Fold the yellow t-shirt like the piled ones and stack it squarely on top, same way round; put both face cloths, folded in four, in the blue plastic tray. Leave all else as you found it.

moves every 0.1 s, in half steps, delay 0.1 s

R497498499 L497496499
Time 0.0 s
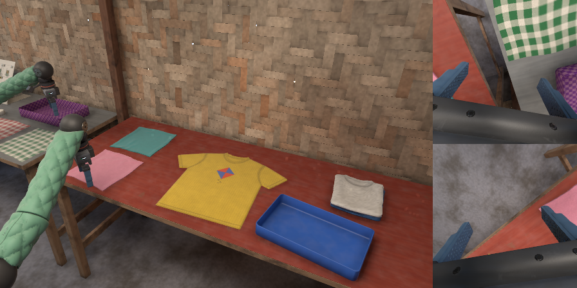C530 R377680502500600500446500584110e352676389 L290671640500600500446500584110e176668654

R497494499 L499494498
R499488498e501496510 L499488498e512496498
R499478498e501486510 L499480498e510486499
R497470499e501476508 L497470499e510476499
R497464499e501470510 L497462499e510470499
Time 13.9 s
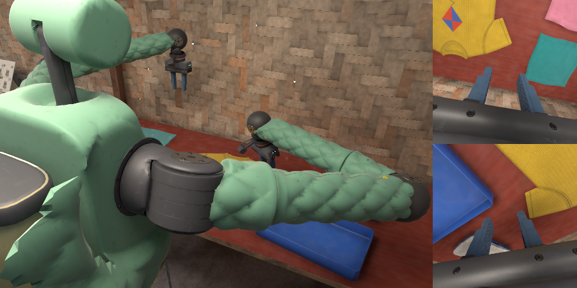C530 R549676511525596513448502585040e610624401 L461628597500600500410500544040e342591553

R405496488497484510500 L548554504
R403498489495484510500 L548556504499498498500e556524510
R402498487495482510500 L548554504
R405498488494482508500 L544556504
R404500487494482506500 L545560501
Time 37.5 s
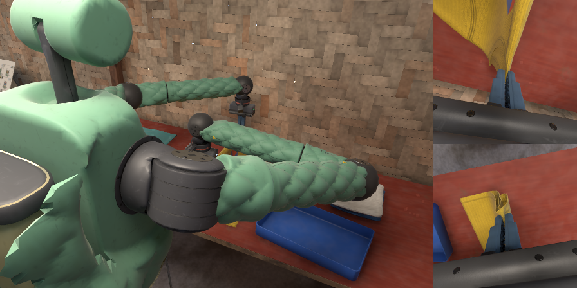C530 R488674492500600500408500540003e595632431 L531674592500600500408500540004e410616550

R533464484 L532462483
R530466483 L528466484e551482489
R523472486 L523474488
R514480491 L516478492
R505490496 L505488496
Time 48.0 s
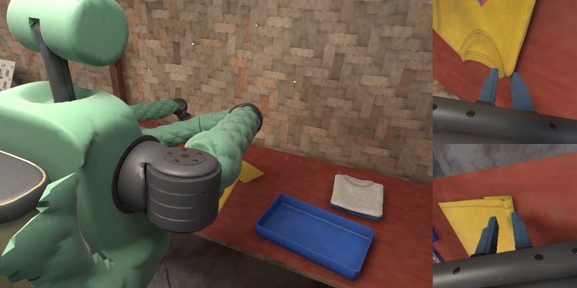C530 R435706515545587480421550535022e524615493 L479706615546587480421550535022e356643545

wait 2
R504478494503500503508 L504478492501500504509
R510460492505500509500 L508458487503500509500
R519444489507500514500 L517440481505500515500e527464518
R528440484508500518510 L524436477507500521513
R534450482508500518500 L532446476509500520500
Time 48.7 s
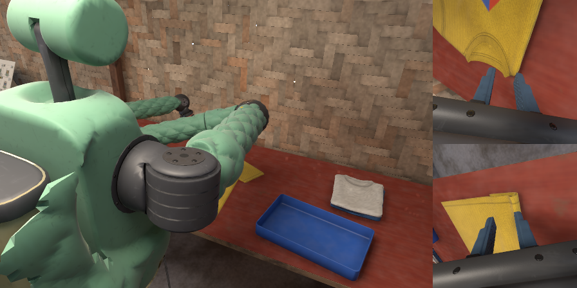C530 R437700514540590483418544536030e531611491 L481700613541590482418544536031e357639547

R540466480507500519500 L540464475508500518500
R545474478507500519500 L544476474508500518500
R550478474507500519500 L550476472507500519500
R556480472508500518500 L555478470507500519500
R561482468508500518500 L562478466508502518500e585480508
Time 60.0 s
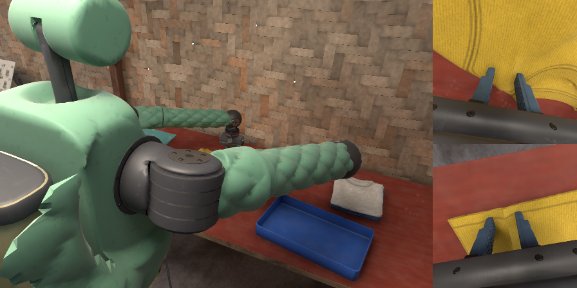C530 R479717496500600501408500539030e588624445 L520717596500600500408500538033e405637546

R497504499500500500497
L497502499500500500500
hold
R499504498500500500497 L497504497500500500496
hold
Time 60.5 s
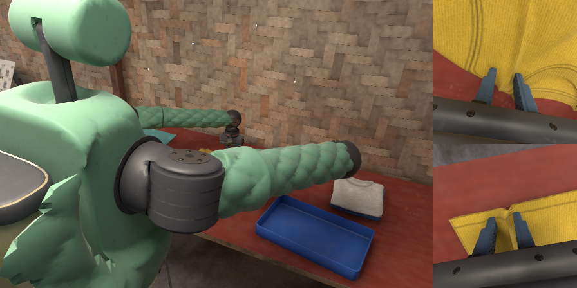C530 R479717497500600501408500539024e588624445 L520717596500600500408500539024e405637546

hold
hold
R499502498500500500496 L497504499500500500496
hold
R499504498500500500497
hold
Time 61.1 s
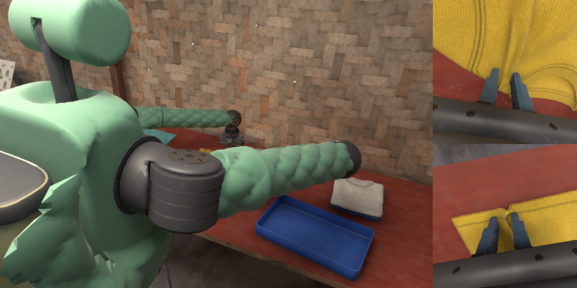C530 R479717497500600501408500539021e588624445 L520717596500600500408500539020e405637546

R499504498500500500497 L497504497500500500496
hold
L497504499500500500497
hold
R497504499500502500496 L497504499500500500497
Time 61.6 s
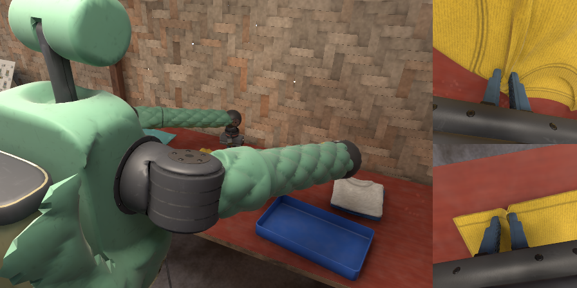C530 R479717497500600501408500539016e588624445 L520717596500600500408500539014e405637546

hold
hold
hold
R499502498500500500497 L497504497500500500497
hold
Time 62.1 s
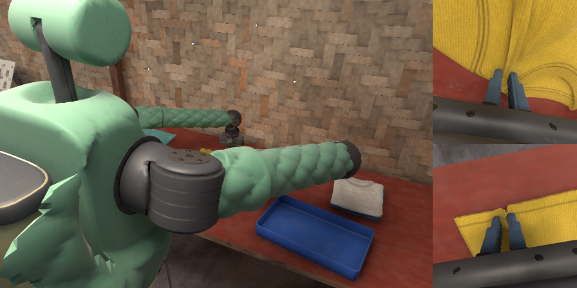C530 R479717497500600501408500539009e588624445 L520717596500600500408500539008e405637546

R499504498
hold
R499504498500500500497 L497504499500498500497
hold
L497504497500500500500
R499502498
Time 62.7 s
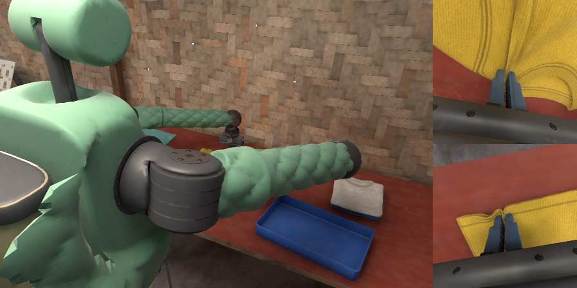C530 R479717497500600501408499539005e588624445 L520717596500600500408500539005e405637546

hold
R499504498 L497504499500500500490
hold
hold
hold
hold
hold
hold
R499502498
hold
R499504498
hold
hold
hold
hold
hold
hold
hold
R499502498
hold
R499504498
hold
hold
hold
hold
hold
hold
hold
hold
hold
R499502498
hold
R499504498
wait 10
R499502498
hold
R499504498
hold
hold
hold
hold
hold
hold
hold
hold
R497494497499500498500 L496492499
R496482495 L496482499
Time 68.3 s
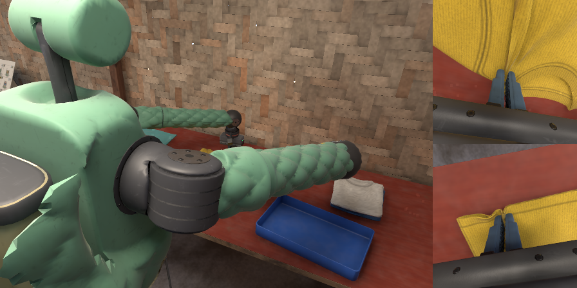C530 R479717497500600501408499539005e588624445 L520717596500600500408500539005e405637546

R492468496 L494468500
R489458498 L490456501
R482454502 L484450503500500500500
R479456505 L480454505
R477458508497500499500 L477458506
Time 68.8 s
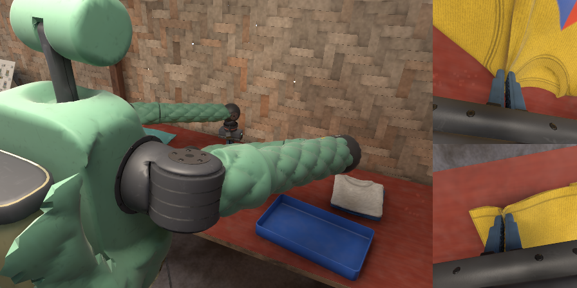C530 R477708497500600500408500539005e587620447 L518708597500600500408500539005e402634548

R475460509 L475460509
R474460509 L475458509
R475460509 L475460509e498482507
R475460509 L475458509
R475460507 L475458509
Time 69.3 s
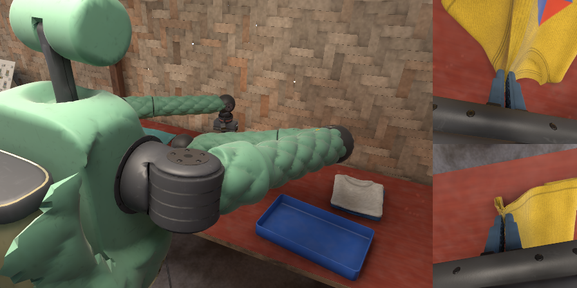C530 R471698500501600499408501539005e584616453 L512698599500600500408500539005e395629550

R475462507 L475460507
R474460509 L475460509
R474462509 L474462509
R472464510 L472462510
R470464510 L472462510
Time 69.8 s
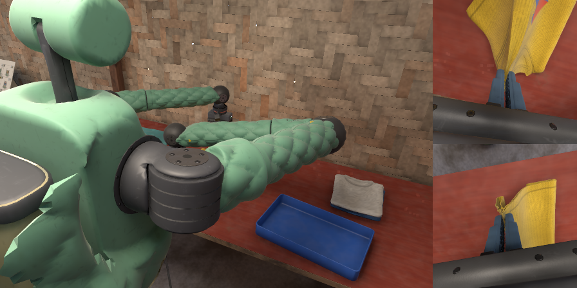C530 R464688502501600499408501539005e579611459 L505688602500600500408500539005e388624552

R472466510 L472466510
R472468510 L472466510
R469470509 L471468508e495486504
R470468510 L468468511
R470470510 L468468511
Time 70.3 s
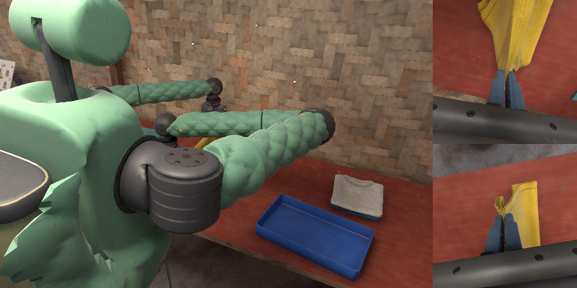C530 R456680506501600499408501539005e573608466 L497680606500600500408500539005e381620554

R467472509 L467470509
R466472512 L466472512
R464472512 L466474512
R464474512 L466474512
R462476511 L464472512
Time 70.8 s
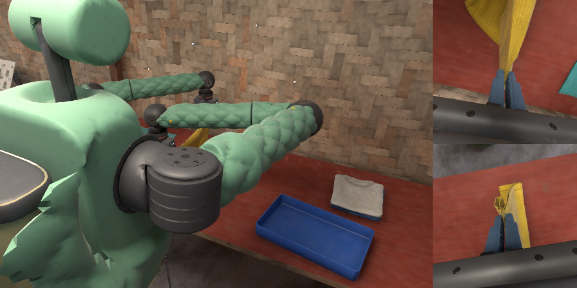C530 R447673510501600499408501539005e566605472 L488674609500600500408500539005e373617555

R464478512e472490522 L466474512
R472482510 L470480510
R481486507 L479486507e503494501
R490492501501500502500 L492490501
hold
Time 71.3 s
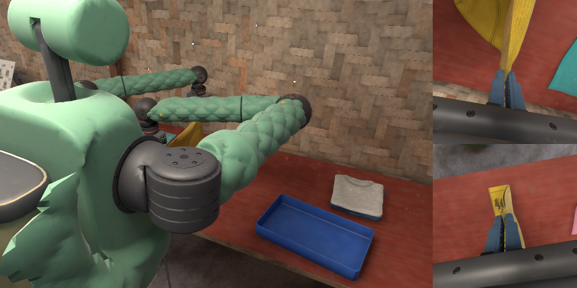C530 R439669513501600499408501539005e559602478 L480669613500600500408500539005e367615555

hold
hold
hold
hold
R499496496
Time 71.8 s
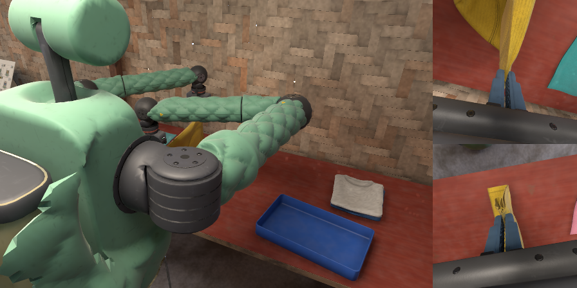C530 R439669513500600499408500539005e559602478 L480669613500600500408500539005e366614555

R501496496
hold
hold
hold
hold
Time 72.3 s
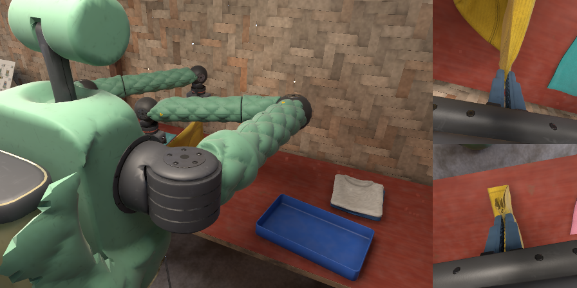C530 R439669513500600499408500539005e559602478 L480669612500600500408500539005e366614555

hold
hold
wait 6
R508502493501500502500 L509502495501500504500
R516508490504500505500 L516508492502500506500
R525516487505500509500 L527516486505500509500
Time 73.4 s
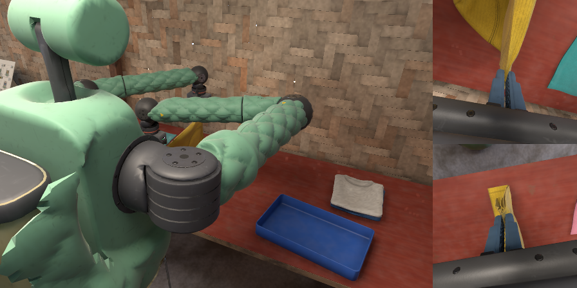C530 R440670512499600500408500539005e559602477 L481670612499600500408499539005e367614555

R529520486506498511500 L531520485506500511500
R531526485506498513500 L531526485506500513500
R527528486506500513500 L527528486506500513500
R525532487505500513500 L523530488507500514500
R521532486505500513500 L521530488505500515500
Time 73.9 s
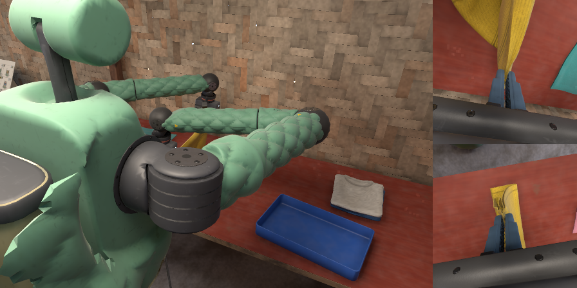C530 R447677510489599505408488538005e570609468 L488677609488599505408487538005e377616555

R523534488505500515500 L523532488505500513500
R523534488505500515500 L523534488506500513500
R525534487506500513500 L523532486506500513500e563510493
R523534486506500511500 L525530487506500513500
R523532488504500511500 L523530488506500511500
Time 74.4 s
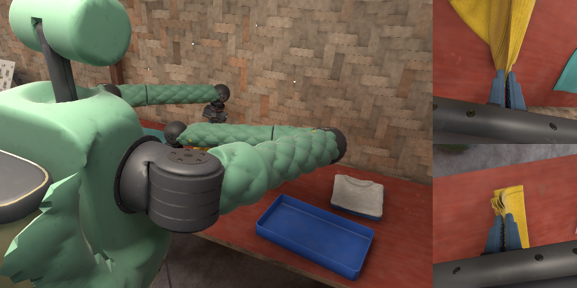C530 R453686507477597510411475537005e580619456 L494687607476597510411474537005e389618554

R523534488504500511500 L523534486506502511500
R523532488506500511500 L521532488505500509500
R523534488506500511500 L523532488503500509500
R521534488504500511500 L521534488504500511500
R521532488503500509500 L521530488506500511500
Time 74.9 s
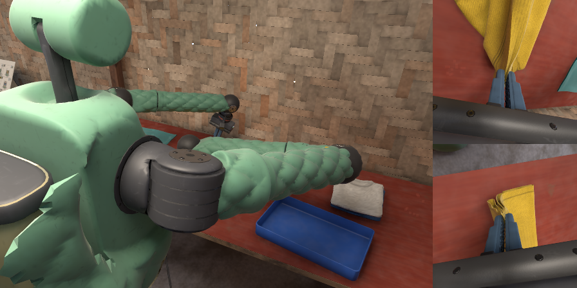C530 R460696504468594514414465536005e588627444 L500696604468594513414465536004e400621552

R518526492505500507500 L518524490505500509500
R510518492504500505500 L511516494
R503508497 L505508496501500502500
hold
hold
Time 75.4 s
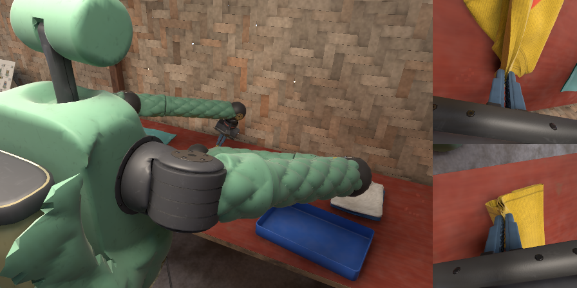C530 R463701503463591516415460535005e592632435 L504701603462591516416459535004e408624549

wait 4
R497498499
hold
hold
hold
R502500495501500502500 L504498494501500502500
R510502492 L510500492501500504500
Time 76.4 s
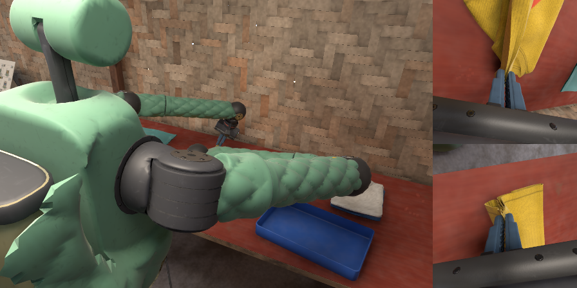C530 R463701503463591516415460535005e592632435 L504701603462591516416459535004e408624549

R518504490499500504500 L518502490503500503500
R523506486500500506500 L523504488504502505500e555506483
R524510485502502506500 L524506485504502505500e559506482
R523510486502502506500 L523506488502500506500e558508478
R521510488502500506500 L521510488502500506500
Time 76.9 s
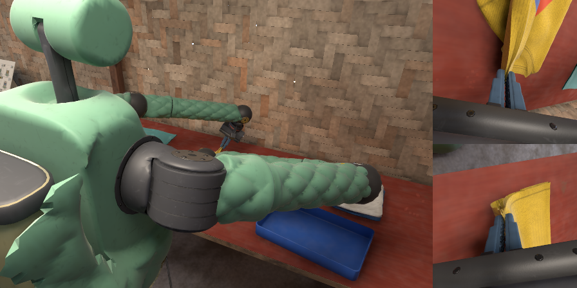C530 R468704500459590517418456535005e596633428 L509703600459589518418455535004e415624547

R519512489502500506500 L519512489504500505500
R519514489504500505500 L519514489503500503500
R518516490504500505500 L518514490501500504500
R518516490501500504500 L519516489501500504500
R518518490e509498482 L518516490503500503500
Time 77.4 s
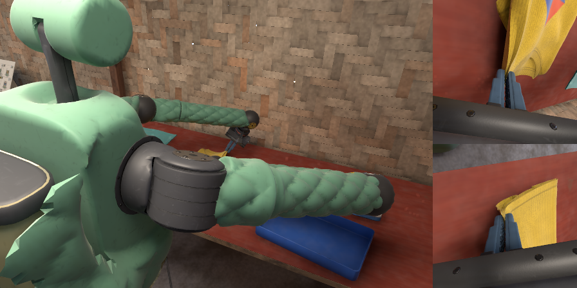C530 R474708498454587519420450534005e600634418 L515708598455587519420451534004e424626543

R518520492 L518518490
R516520492 L514518491
R510516492 L512516492
R506512494 L507510495
L501504497
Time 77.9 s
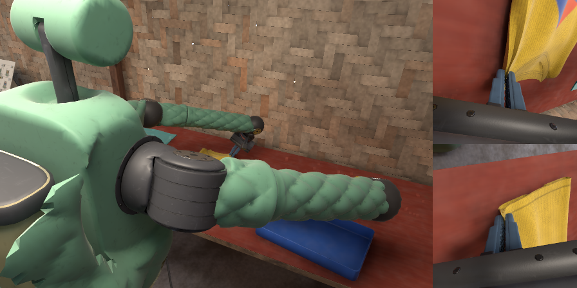C530 R479713496454587519420450534005e602635414 L520713596454586520420450533004e431629540

hold
hold
hold
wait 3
R499496498500500500518 L499496496500500500518
L499494496
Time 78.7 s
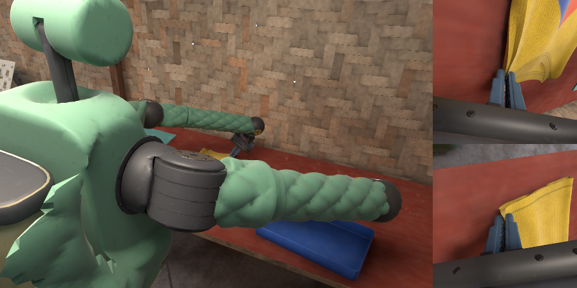C530 R479713496454587519420450534005e602635413 L520713596454586520420450533004e432629539

R499494498 L499492498
R499494498 L499492498
R501490497 L501490497
R503488497 L502488495
R505484496 L504482494
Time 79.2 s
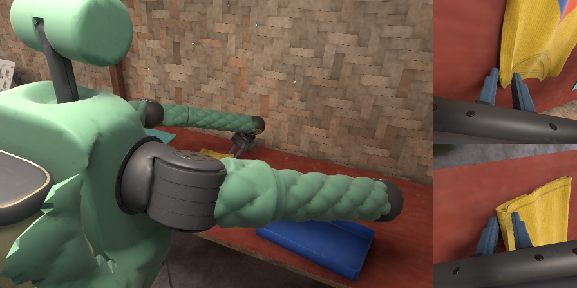C530 R480712495454587519420450534023e603634412 L521712595454586520420450533022e432629539

R507480495 L506478494
R508474493 L510472492
R510472492 L510472492
R507480495 L506480494
hold
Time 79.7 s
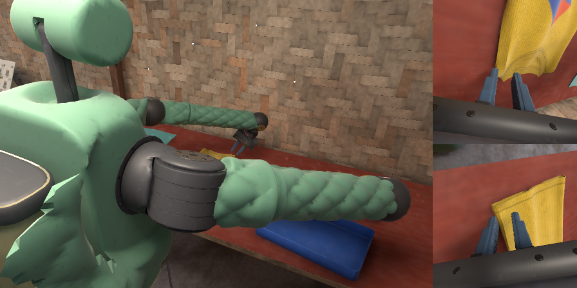C530 R483707494454587519420450534023e605631410 L524707594454586520420450533022e433627539

hold
hold
L497496499
R497496499500500500508 L497494499497502499508
R500486500497506497500 L492484494495506498500
R506472504492512494500 L484472491492510494500e487488511
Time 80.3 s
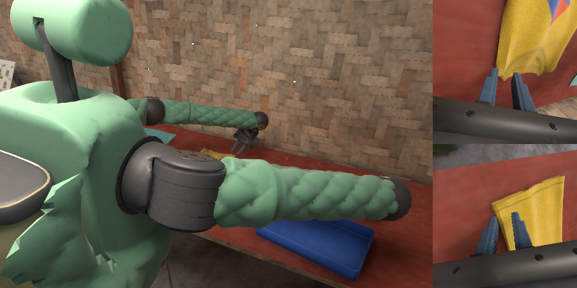C530 R483706494454587519421450535023e605631409 L524706594454587519421450535022e433626539

R507460508489516491500 L477458489489518491500
R510452511485520488500 L472452486483522489500
R512452515483524487500e494464538 L469454483481524488500
R512462517483524487518 L466460482481524488518
R512472521486526490500 L464470483484526491500
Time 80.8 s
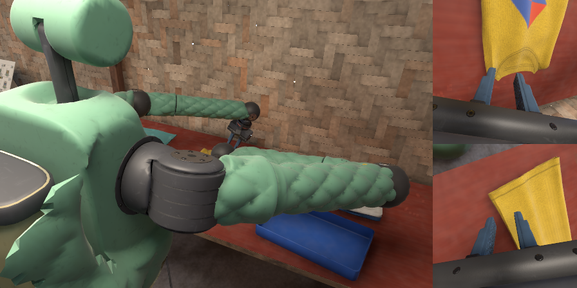C530 R486696497465593515425463554041e605624415 L518696591465592516425463554040e418621547

R512480523490528495500 L464480483489530491500
R512484523490530497500 L464484481491532493500
R511486526490532497500 L460484482491530493500
R510486528492532496500 L458484483492530494500
R509486531493530498500 L458486483492530494500
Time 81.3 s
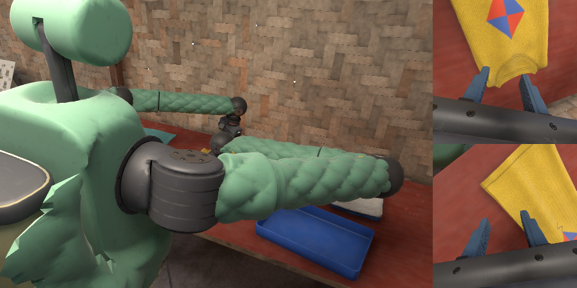C530 R490692504473595514441472576049e604621420 L509691586476596514440474576048e400620552

R509486531493530498500 L460486482491530493500e452494508
R510486535490530497500 L456486483491532493500e449498507
R508486535492530496500 L456486483493532492500e444500504
R509488537492530496500 L453490480494530494500
R509490537492530496500 L454488482492530494500
